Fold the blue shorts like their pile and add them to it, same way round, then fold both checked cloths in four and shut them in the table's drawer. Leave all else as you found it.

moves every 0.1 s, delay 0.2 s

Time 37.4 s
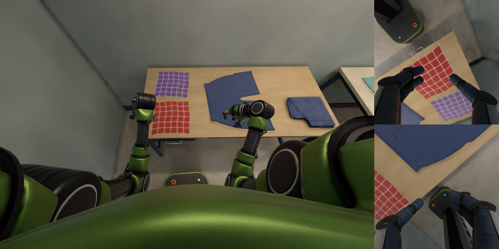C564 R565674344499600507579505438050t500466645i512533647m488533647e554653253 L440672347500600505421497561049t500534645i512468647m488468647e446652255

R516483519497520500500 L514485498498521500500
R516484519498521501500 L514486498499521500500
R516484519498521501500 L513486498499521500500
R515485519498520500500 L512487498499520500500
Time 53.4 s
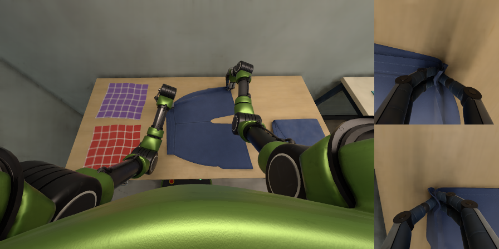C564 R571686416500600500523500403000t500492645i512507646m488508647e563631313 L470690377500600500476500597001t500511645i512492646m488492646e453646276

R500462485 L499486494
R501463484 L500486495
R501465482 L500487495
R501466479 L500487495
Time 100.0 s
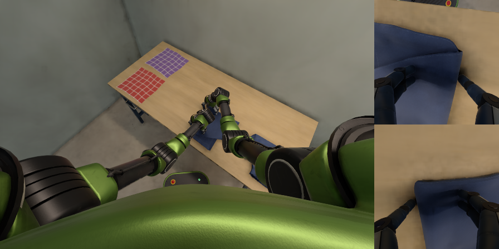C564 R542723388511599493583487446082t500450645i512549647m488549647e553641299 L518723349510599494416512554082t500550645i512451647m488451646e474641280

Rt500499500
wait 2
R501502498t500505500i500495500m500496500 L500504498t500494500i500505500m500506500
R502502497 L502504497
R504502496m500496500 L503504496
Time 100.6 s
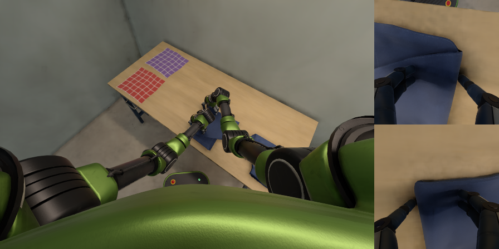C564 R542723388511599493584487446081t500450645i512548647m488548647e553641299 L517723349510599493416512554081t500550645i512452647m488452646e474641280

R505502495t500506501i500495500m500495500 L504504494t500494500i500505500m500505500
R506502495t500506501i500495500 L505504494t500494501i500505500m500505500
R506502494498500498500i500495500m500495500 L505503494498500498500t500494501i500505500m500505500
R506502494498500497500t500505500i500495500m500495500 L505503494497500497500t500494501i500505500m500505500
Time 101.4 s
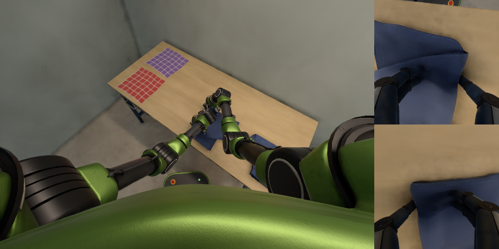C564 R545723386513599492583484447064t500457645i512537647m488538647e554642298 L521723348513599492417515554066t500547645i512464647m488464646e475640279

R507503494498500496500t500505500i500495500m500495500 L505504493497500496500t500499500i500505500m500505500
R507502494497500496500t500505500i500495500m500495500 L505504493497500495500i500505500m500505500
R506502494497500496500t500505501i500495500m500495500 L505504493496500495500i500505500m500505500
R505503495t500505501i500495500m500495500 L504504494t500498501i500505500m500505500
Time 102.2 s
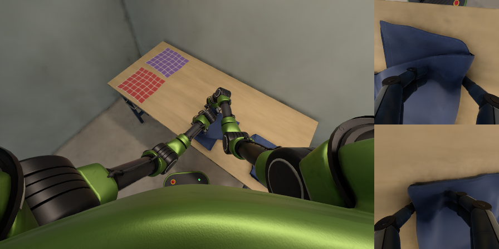C564 R548722384518598489582479447047t500462646i512526647m488526647e554642297 L523722346517598490417520553061t500553645i512475647m488476646e475641279

Rt500505500i500494500m500494500 Li500505500m500504500
Rt500505500i500494500m500494500 Lt500498501i500505500m500504500
Rt500505500i500494500m500494500 Li500505500m500504500
Rt500505500i500494500m500494500 Li500505500m500504500
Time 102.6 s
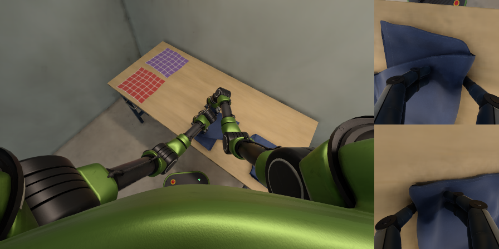C564 R548722384518598489582479447037t500465646i512520647m488520647e554642298 L523722346517598490417520553057t500554645i512481647m488480646e475641279

Rt500505500i500494500m500494500 Li500505500m500504500
Rt500505500i500493499m500493499 Lt500498501i500506500m500505500
Rt500505500i500493499m500493499 Li500506500m500505500
Rt500506500i500493499m500493499 Li500506500m500505500
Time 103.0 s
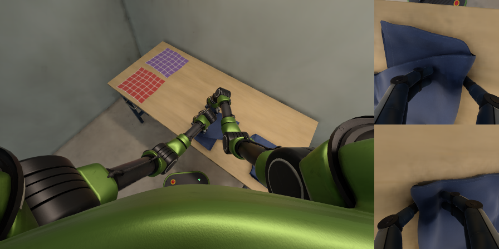C564 R548722384518598489582479447029t500469646i512515647m488515648e554642298 L523722346517598490417520553052t500555645i512486647m488485646e475641279

Ri500493499m500493499 Li500506499m500505500
Rt500506499i500493499m500493499 Li500506499m500505500
Rt500501499i500493499m500498499 Li500506500m500505500
Rt500503499i500497498m500496498 Lt500498501i500505500m500505500
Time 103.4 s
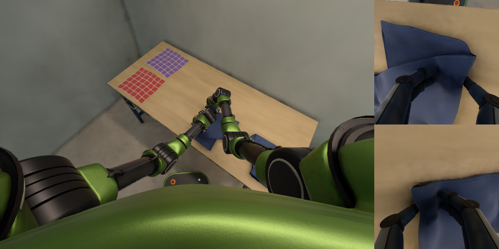C564 R548723384518598488582478447023t500472646i512511648m488512648e554642298 L523722346517598490417520553047t500555645i512493647m488490647e475641279

Rt500506498i500494497m500494497 Li500506500m500505500
Rt500510498i500492497m500491497 Lm500506499
Rt500511498i500491497m500491497 Lm500506499
Rt500509498i500492497 Lt500495501i500503498m500502499
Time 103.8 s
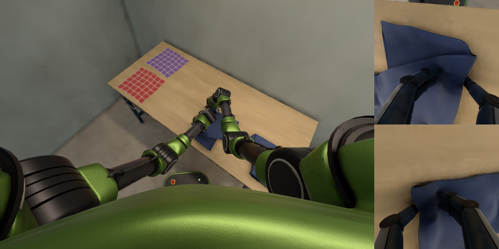C564 R548723384519598488582478447021t500472645i512510647m488511647e554642298 L523722346517598490417520553043t500555645i512497648m488494647e475641279

Lt500491501i500505497m500503498
Rt500506498m500493497 Lt500488500i500507496m500505497
hold
Lt500489501
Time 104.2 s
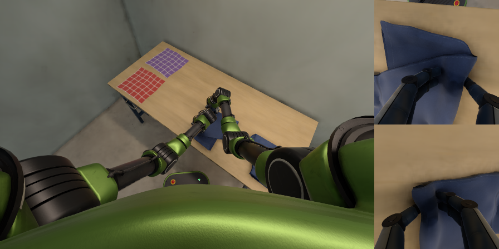C564 R548723384519598488582478447014t500477644i512508646m488509646e554642298 L523722346517598490417520553036t500553645i512501645m488499645e475641279

Rm500493498 Lt500491500i500503499m500504499
Lt500491501
Lm500503500
Lt500492501m500503500
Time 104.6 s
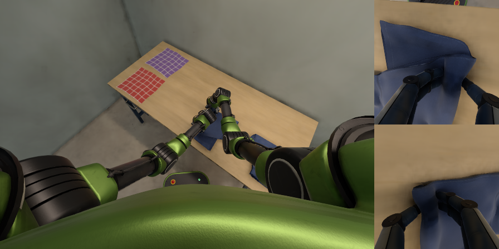C564 R548723384519598488582478447013t500478644i512508646m488509646e554642298 L523722346517598489418520553027t500547645i512504644m488503644e475641279

Lt500492500
Lt500492500
hold
Lt500493500m500502499
hold
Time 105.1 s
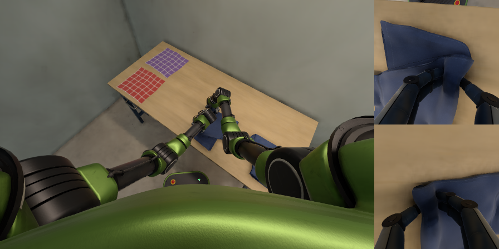C564 R548723384519598488582478447013t500478644i512508646m488509647e554642298 L523722346518598489418521553022t500543645i512505644m488504644e474641279

Lt500494500
Lt500495500
hold
Rt500508498i500492497m500491497 Lt500493500i500503499m500503499
Rt500515495i500486494m500486494 Lt500486498i500508496m500508495
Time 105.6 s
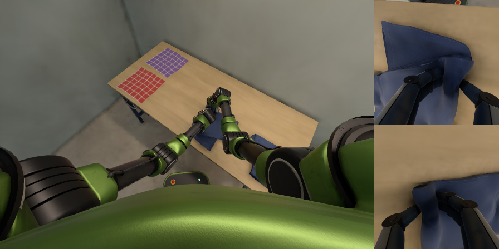C564 R548723384519598488582478447013t500478644i512508646m488509647e554642298 L523722346518598489418521553017t500539645i512505644m488505644e474641279

R500501499t500520492i500483491m500482491 Lt500480496i500511494m500512493
Ri500483491m500482491 Lt500482496i500511494
Rt500517493i500483492 L498504498t500483496
R499501499
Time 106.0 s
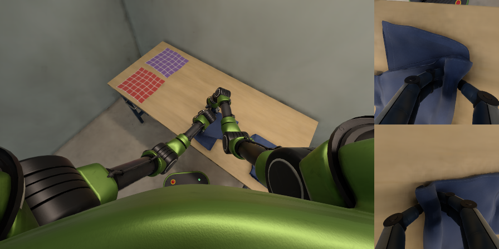C564 R548722384519598488582478447008t500482643i512506646m488507646e553642298 L524723346519598488418522553010t500533644i512507643m488507643e474641279

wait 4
R500496499500501500500 L497499497499501500500
R500489498 L498492496
R500479497500502499500m500482492 L498482496499502499500
R501471496500502499500 L498472495
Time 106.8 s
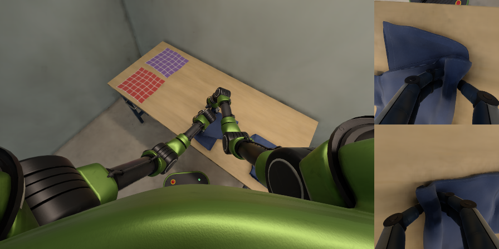C564 R548721383519598488582478447007t500482643i512505646m488507646e553642297 L523722345519597488418522553009t500533644i512507643m488507643e474641278

R502465494499502499500i500484492 L498466495500502499500t500484496
R503463493499503499500t500517493 L499464494499502499500
R503464491m500483491 L499464494499502499500
R504464491499503499500 L499465494499503499500
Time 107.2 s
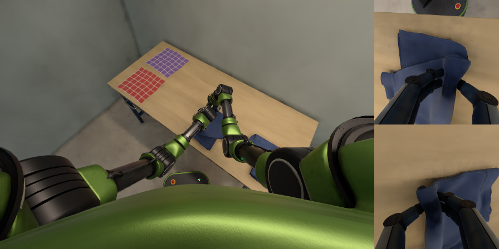C564 R549711382519597487580477445007t500482643i512505646m488506646e554644293 L523711343519597487420524555008t500532644i512507643m488507643e471643275

R505465490499505499500 L498466494499505500500
R506465489499508499500 L498466494500507500500
R507466487500509500500 L498466494500509500500
R508467485500510500500 L498467493500510500500
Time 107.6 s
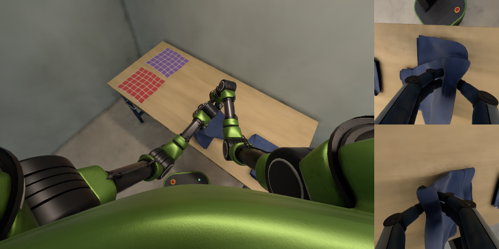C564 R551699378519597485577476441007t500482643i512505646m488506646e554645290 L523699342519597485423525559008t500532644i512507644m488507643e470644273

R508468483500510500500 L498469492500510500500
R509469482500510500500 L498470492500510500500
R509469481499510500500 L498471493500510500500
R510471480499510499500i500484492 L498471493499510500500
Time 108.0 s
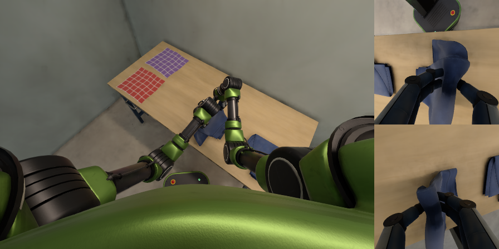C564 R554687373517597484570477432007t500482643i512505646m488506646e555647286 L523688340518597483431524568008t500532644i512507644m488507643e470644272

R510471480499510499500 L498471493499509500500
R510472479500510500500 L498472493500510500500
R510473477500511500500 L498473493501511500500
R510473477500512500500 L499474493501512501500
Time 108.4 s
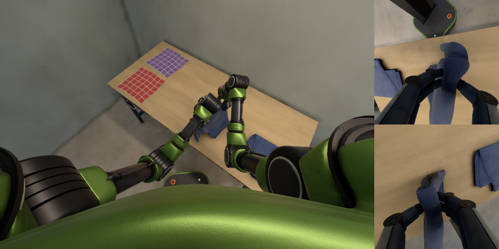C564 R558678367515597481561476424006t500482643i512505646m488506646e556648282 L522678337516597481439525575008t500532644i512507644m488507643e470644272

R509474476501513500500 L499474492501513501500
R509475475501514500500 L500475493501514501500
R509476474501515501500 L500476493502514500500
R510477473501515501500i500484492 L501477493502515500500
